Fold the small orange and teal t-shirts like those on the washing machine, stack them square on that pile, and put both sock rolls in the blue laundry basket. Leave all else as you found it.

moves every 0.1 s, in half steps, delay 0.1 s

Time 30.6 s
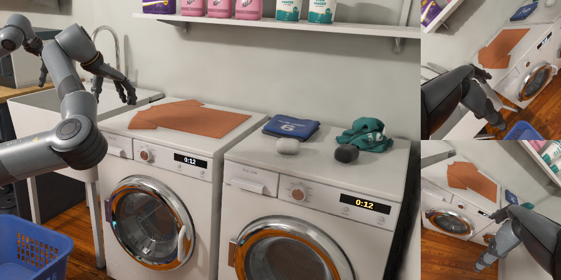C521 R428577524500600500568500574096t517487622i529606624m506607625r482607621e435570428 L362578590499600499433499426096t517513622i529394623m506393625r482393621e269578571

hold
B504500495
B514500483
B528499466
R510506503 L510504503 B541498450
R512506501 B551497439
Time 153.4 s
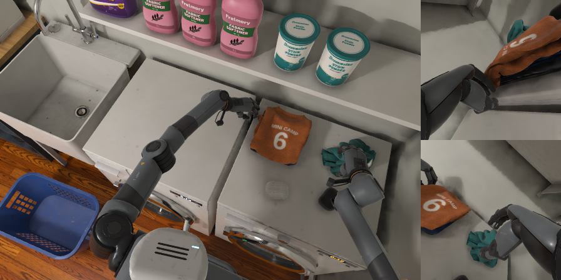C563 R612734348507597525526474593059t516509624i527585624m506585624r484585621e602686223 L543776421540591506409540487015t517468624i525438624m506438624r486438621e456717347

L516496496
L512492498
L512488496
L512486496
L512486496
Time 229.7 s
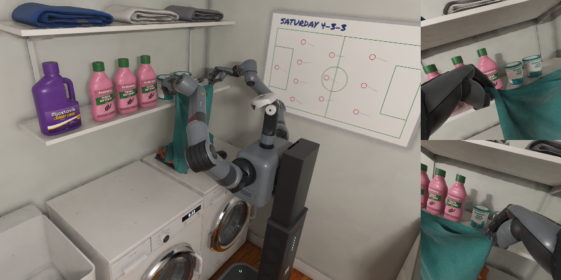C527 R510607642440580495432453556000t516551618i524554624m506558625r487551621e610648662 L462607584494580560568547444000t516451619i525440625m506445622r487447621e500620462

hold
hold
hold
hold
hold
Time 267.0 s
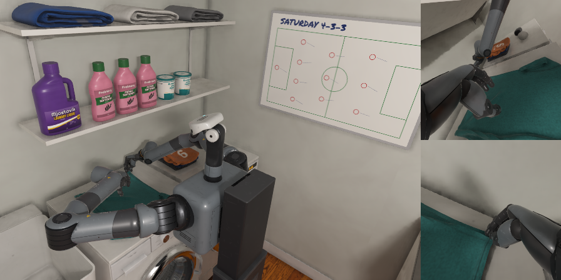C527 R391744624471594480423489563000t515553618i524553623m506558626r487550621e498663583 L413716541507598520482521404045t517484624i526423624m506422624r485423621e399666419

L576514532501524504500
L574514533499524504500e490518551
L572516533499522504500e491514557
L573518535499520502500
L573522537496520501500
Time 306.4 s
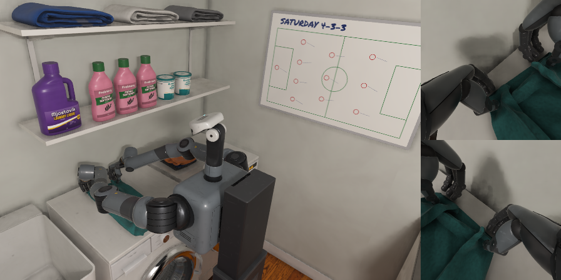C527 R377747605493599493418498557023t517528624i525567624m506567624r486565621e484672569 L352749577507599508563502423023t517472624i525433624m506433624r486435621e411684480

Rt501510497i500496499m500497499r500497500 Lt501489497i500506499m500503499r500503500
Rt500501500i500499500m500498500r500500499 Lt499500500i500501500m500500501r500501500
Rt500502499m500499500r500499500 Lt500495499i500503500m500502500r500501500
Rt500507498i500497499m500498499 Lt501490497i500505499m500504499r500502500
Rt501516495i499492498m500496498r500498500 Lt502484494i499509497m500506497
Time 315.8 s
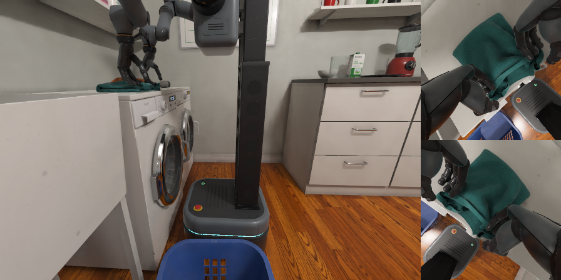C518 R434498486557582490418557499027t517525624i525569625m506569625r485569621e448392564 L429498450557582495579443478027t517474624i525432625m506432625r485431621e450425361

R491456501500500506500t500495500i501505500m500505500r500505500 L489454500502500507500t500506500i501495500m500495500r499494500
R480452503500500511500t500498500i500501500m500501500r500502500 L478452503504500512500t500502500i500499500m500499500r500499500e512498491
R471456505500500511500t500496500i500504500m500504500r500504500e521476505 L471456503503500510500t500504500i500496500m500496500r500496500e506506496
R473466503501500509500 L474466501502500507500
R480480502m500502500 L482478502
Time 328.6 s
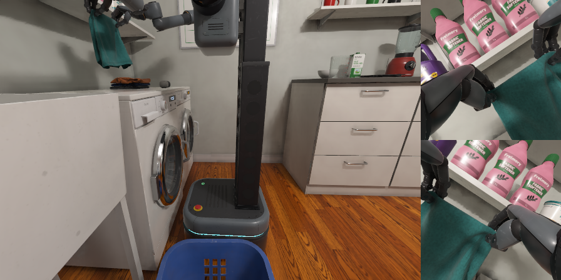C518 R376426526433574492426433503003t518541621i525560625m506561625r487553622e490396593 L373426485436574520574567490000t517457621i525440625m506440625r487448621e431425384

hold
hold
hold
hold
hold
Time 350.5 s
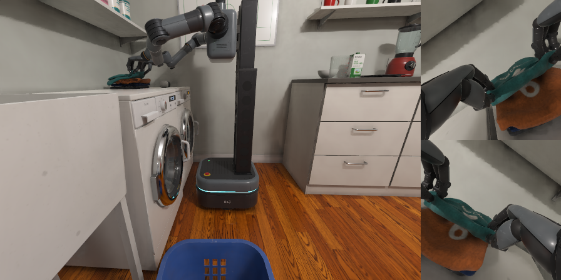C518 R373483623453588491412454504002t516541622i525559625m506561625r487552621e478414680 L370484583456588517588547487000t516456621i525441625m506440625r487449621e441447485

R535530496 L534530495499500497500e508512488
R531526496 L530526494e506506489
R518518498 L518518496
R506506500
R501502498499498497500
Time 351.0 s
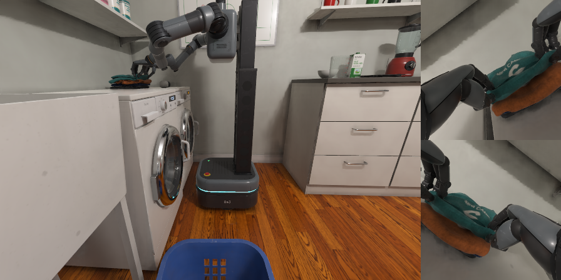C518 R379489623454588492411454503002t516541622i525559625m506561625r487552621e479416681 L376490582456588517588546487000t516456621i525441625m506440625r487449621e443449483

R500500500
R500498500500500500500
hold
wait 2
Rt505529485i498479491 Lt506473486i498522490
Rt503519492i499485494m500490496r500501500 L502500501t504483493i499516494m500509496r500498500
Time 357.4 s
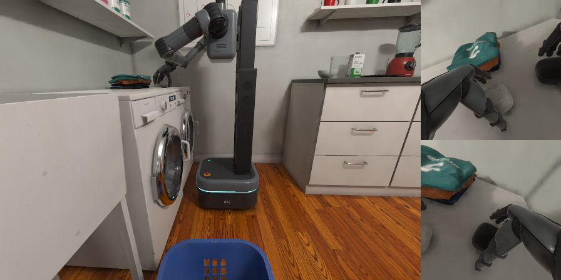C518 R404501656493597477405500530096t517488622i529605623m506606625r482606621e503407687 L411501615495597523598500519096t517512622i529395624m506394625r482394621e442457517

R500512494 L501514504
hold
hold
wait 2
Rt500503501i499493501m500498500r500498500 Lt500496501i499506501m500502500r500503500
Rt500505501i499491501m500495500r500496500 Lt500494502i499508501m500504500r500505500
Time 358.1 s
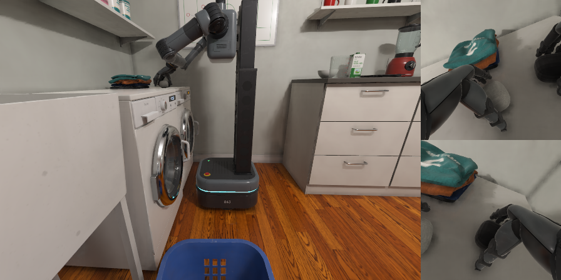C518 R404503655493597477405500531096t517489622i529603624m506606625r482606621e501409687 L411503616495597523598500520096t517512622i529396624m506395625r482395621e443458518

Ri499492501r500496500 Lt500493502i499507501m500505500
Rt500505501i499494500m500495500r500496500 Lt500495501i500505500m500505500r500505500
Rt500506500i499494500m500495500r500496500 Li500505500m500505500r500505500
Rm500495500r500496500 Lt500497500m500505500r500505500
Rt500504500i499494500m500495500r500496500 Lt500497500i500504500m500505500r500505500
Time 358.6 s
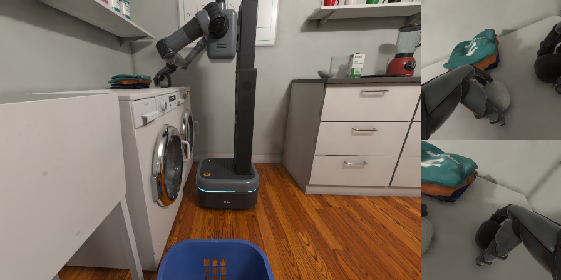C518 R404503655493597477405500531080t517498624i528591625m506598625r483599621e501409687 L411503616495597523598500520083t517504624i528407625m506403625r483403621e443458518

Rt500505500i499494500m500495500r500496500 Lt500497500i500504500m500505500r500505500
Rt500505500i499494500m500495500r500496500 Lt500497500i500504500m500505500r500505500
Rt500505500i499495500m500495500r500496500 Li500504500m500505500r500505500
Rt500505500i499495500m500495500r500496500 Lt500497500i500505500m500505500r500505500
Rt500505500i500495500m500495500r500495500 Li500505500m500505500r500505500
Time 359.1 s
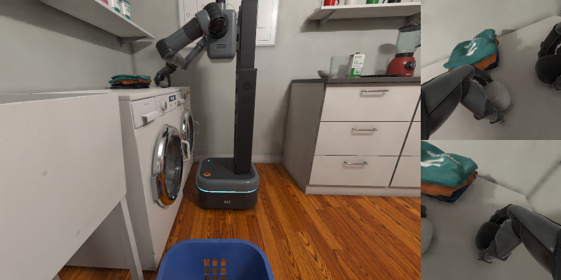C518 R404503655493597477405500531066t517504624i527583625m506590625r483593621e501409687 L411503616495597523598500520071t517499624i527413625m506410625r484411621e443458518

Rt500505500i500495500m500495500r500495500 Li500505500m500505500r500505500
Rt500505500i500495500m500495500r500495500 Lt500498500i500505500m500505500r500505500
Rt500505500i500495500m500495500r500495500 Li500505500m500505500r500505500
Ri500495500m500495500r500495500 Lt500498500i500505500m500505500r500505500
Rt500505500i500495500m500495500r500495500 Lt500498500i500505500m500505500r500505500
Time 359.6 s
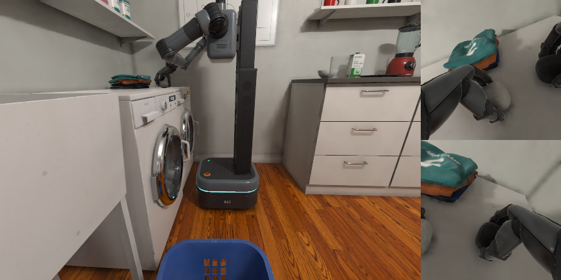C518 R404503655493597477405500531055t517509624i526578625m506583625r484586621e501409687 L411503616495597523598500520063t517497624i527419625m506417625r484418621e443458518

Ri500495500m500495500r500495500 Li500505500m500505500r500505500
Rt500505500i500495500m500495500r500495500 Lt500497500i500505500m500505500r500505500
Rt500505500i499494500m500495500r500495500 Li499505500m500505500r500505500
Rm500495500r500495500 Li499506500m500505500r500505500
Rt500505500i499494500m500494500r500495500 Lt500496500i499506500m500506500r500505500
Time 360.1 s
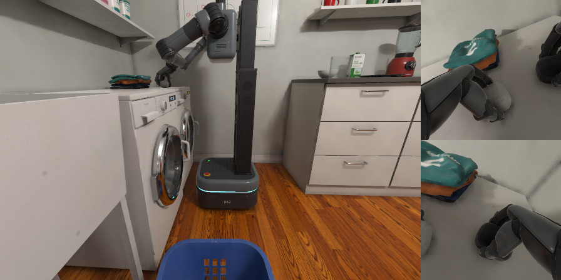C518 R404503655493597477405500531047t517511624i526573625m506577625r485579621e501409687 L411503616495597523598500520055t517496624i526425625m506424625r485425621e443458518

Rt500505500i499493500m500494500r500495500 Li499506500m500506500r500505500
Rt500506500i499493500m500494500r500495500 Li499507500m500506500r500505500
Rt500501500i499492499m500494499r501494500 Lt500495500i499507500m500506500r500505500
Ri499491499m500494499r501494500 Li499508499m500506499r500505500
Ri499492499m500494499r501494500 Li499509499m500507499r500506500
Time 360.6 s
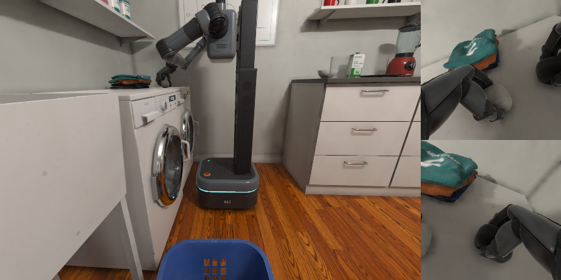C518 R404503655493597477405500531040t517511624i525566625m506570625r485572621e501409687 L411503616495597523598500520046t517494624i525432626m506432625r486432621e443458518

Ri499493499m500495500r501494499 Lt499500500i499508499m500506499r501506500
Rt500503500i499492499m500495500r501494499 Li499507500m500506500r501506500
Rm500495500r501494499 Li499507500m500506500r501506499
Ri499493500m500494500r500495500 Li499508499m500506500r501507499
Ri499493499m500494499r500495500 Lt500497500i499509499m500507499r501506499
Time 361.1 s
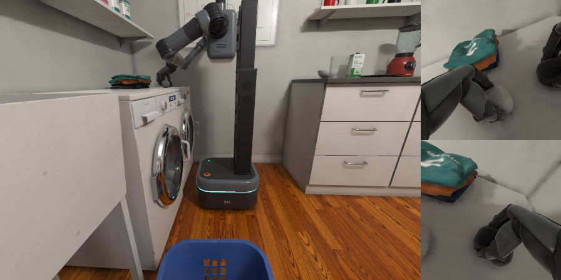C518 R404503655493597477405500531037t517508624i525559625m506563625r486564621e501409687 L411503616495597523598500520042t517497624i525440626m506439625r486439621e443458518

Ri499491499m500494499r500495500 Li499509499m500507499r500506500
Ri499491498m500494499r501494500 Li499509498m500507499r500505500
Rm500494500r501494500 Li499508498m500506499r501506500
Ri500497499m500494500r501494499 Lm500506499r501506499
Rm500494499r501493499 Lt500496500i500502499m500506499r501507499
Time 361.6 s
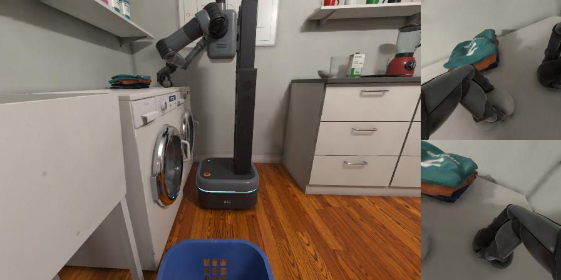C518 R404503655493597477405500531032t517506624i524553626m506556625r486558622e501409687 L411503616495597523598500520035t517499623i524448625m506447625r487446622e443458518

Rm500493499r501493499 Lt500493500i500504499m500502499
Rm500493499 Lt500486500i499507497m500503498
Rt500509500i500496499m500498499r501493499 Lt501478499i499510496m500506497
Rt500516499i499492497m500497498 Lt501476498i499512495m500508497
Rt501522498i499488496m500496497 Lt501478498i499510496m500508498
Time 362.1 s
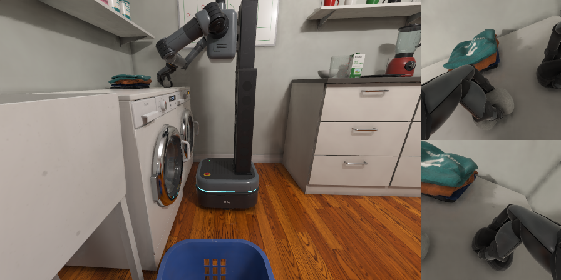C518 R404503655493597477405500531029t517507624i524553626m506552626r487551622e501409687 L411503616495597523598500520024t517491623i524452624m506451624r487450622e443458518

Rt501525497i499487495m500493497 Lt501480498m500506498
Rt501522497i499488495m500493497 Lt501481498
Rt500520497m500493498 Lt501480498
Rt500520497
Rm500494498
R500496500t501520497 L501496498t501480497
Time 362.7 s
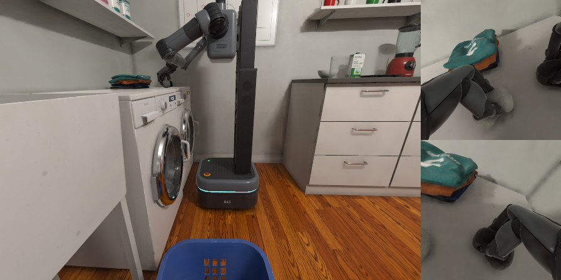C518 R404503655493597477405500531015t517517623i524548624m506549625r487550622e501409687 L411503616495597523598500520016t517486624i523454623m506453625r487451622e443458518

R501480503t501521496m500494497 L501480498500502500500
R501460503500498500500t501521496 L501460496e492482493
R502444501500494500500 L503442492502504501500e487476489
R503436497500494500500 L503436486500506500500e487476483
R505440487502492501500 L500440475498508499500t501481497e488478474
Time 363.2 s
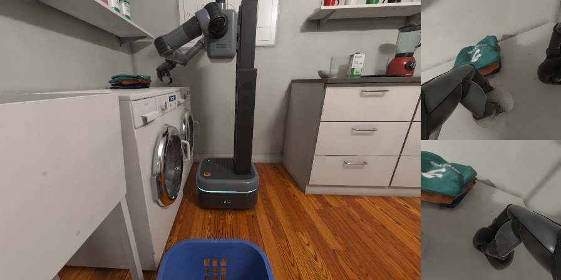C518 R404494655493597477404500529014t518518623i524548624m506548625r487550622e505406687 L411494614496597524598500518015t517484623i523454624m506453625r487451622e441455516

R502448475504492499500 L496448463496508499500
R502456458504492499500 L493456447496510499500
R502460441503492499500 L492460433496510501500
R501464430503492499500 L491466423496510501500
R501470424505492498500 L490470420496510499500e504486421
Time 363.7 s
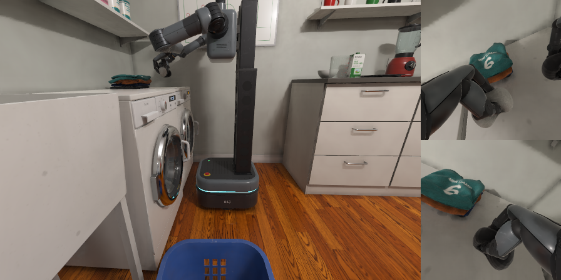C518 R405480643495598479402500521013t518519623i524548624m506548625r487550622e508403687 L410480599498598521600501508015t517484623i523454624m506453625r487451622e439450500

R500478422505492498500 L490478420496508499500e509484420
R499484425503492499500 L489486424496508499500e516490425
R500492428502492501500 L489492428496508499500e520494431
R501494430502494501500 L490494433498506499500e523492436
R502496429502494501500 L490494433497506501500e525488435
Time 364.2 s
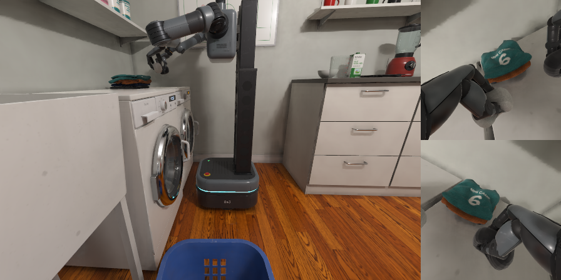C518 R405477624497598482401500515013t518519623i524548624m506548625r487550622e499402685 L407477580500598519600500501014t517484623i523454624m506453625r487451622e442448484

R500496428500494500500 L490496433497506501500e529488436
R499498425501494498500 L488498432498506499500e532488439
R499496423503496499500 L486498431496506499500e536488441
R498498421502496501500 L486498431496506499500e537482443
R500498422502496501500 L487498436498504499500e538480446
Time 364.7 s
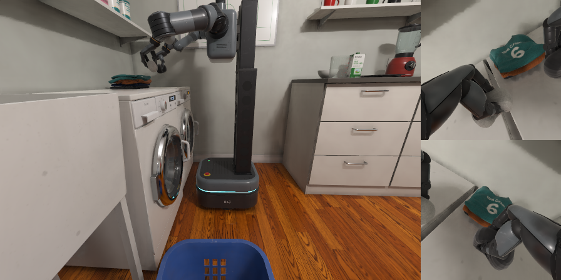C518 R405476604499599483400500510013t518519623i524548624m506548625r487550622e485400680 L404476561501599516600500495014t517484623i523454623m506453625r487451621e451445466

R500498434502496501500 L489500447498504499500
R500498451 L491500461
R500500475500498500500 L497500480
hold
L500498500
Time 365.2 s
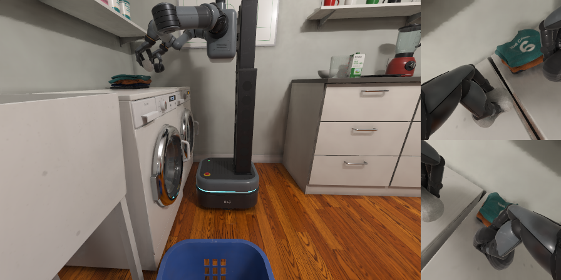C518 R405475591499599485400500507013t518519623i524548624m506548625r487550622e473399673 L402476551502599516600500493014t517483623i523454623m506453625r487451621e458441456

hold
hold
hold
B498500502
R500500500 B490500510
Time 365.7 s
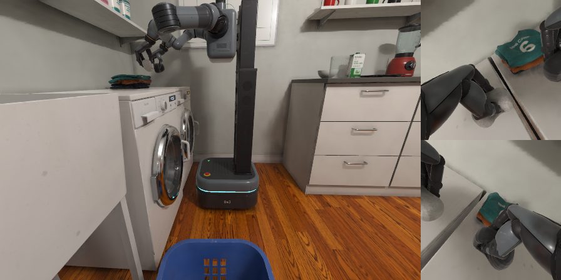C518 R405475591499599484400500507012t518519623i524548624m506548625r487550622e473399673 L401476551502599515600500493014t517483623i523454623m506453625r487451621e458441456

B478500522
R506496496 B465499536
L512494496501500503500 B454498548
B446497556
L505498498 B441496560
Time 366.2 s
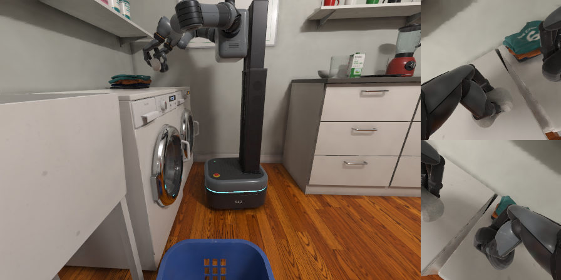C518 R419476575501599484400500495012t518519623i524548624m506548625r487550622e476399666 L421476535500599516600500505014t517483623i523454623m506453625r487451621e483441449

R502500501 B438496561
B437496561
B440497558
B448497551
B455498543
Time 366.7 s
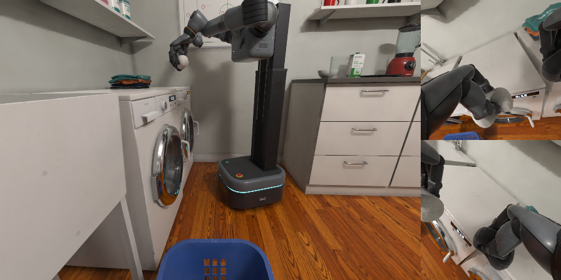C518 R455475549504599485404500471012t518520623i524548624m506548625r487550622e488399650 L467475510495599515596500529014t517483623i523454623m506453625r487451621e554441443

R495502502 B466499533
B478499520
R495502502 L493502502 B492499509
R493504502 B500499505
L492504499 B504499511
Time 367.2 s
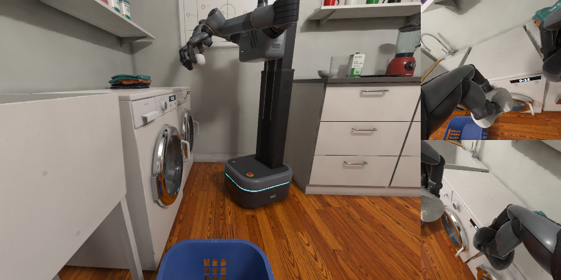C518 R467475544505599485407500464012t518520623i524548624m506548625r487550622e493399646 L481475506494599515593501536014t516483623i523454623m506453625r487451621e572441444

B506500523
R503498497 B508500535
B509500544
L501500496 B511500550
R499500497 B513500556
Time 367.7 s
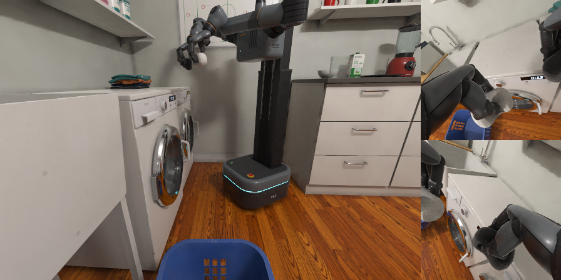C518 R466475529507599486411500454012t518520623i524548624m506548625r487550622e483399636 L484475493493599514589500546014t516483623i523454623m506453625r487451621e580441442

L500500500 B515500563
L503500499 B516501570
B517501576
R503500497 B518501580
B519501582
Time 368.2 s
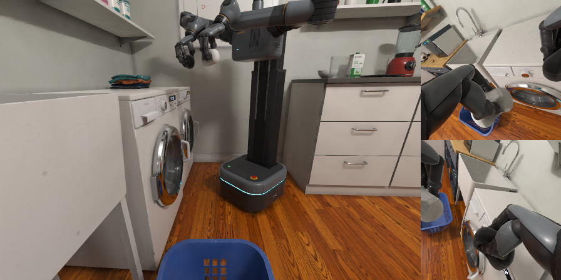C518 R473475495511599488425500434012t518520623i524548624m506548625r487550622e464399605 L499476464490599512575500566014t516483623i523454623m506453625r487451621e604441438

B519501584
B520501586
B520502587
B520502586
B519502582
